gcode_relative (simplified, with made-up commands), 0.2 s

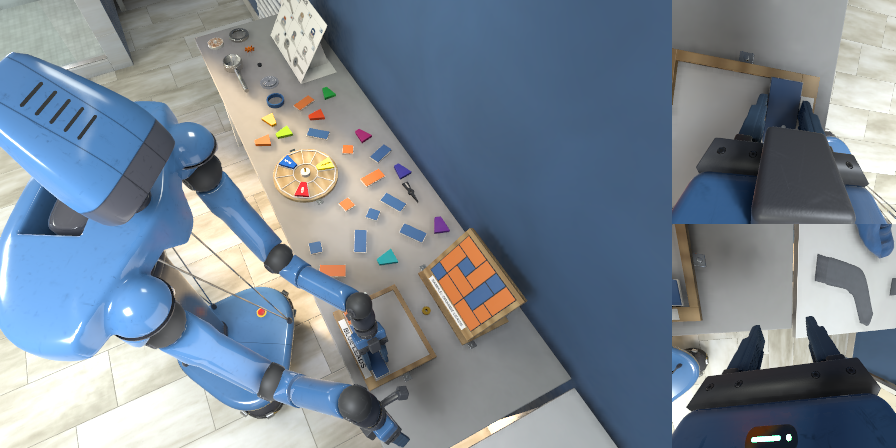R 635 -388 1008, 47 -15 -87, 57 -70 43, 59. L 597 -188 872, 27 -49 -83, -88 -47 -1, 46. Base. Camera 514 -481 2178, -4 51 -86, 100 5 -2

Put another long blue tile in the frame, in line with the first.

T2 G91 G1 X2.0 Y-2.5 Z-1.4 A0.0 B0.5 C-0.5 S36.0
